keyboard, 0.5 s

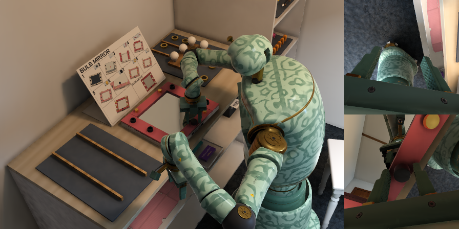R 32 1198 1250, 1 100 0, 100 -1 3, 40. L -40 1100 821, -1 100 0, -43 -1 90, 72. Base. Camera 2029, -4 68 73, 100 5 0

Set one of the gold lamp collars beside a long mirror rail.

R> a12 r27 w58
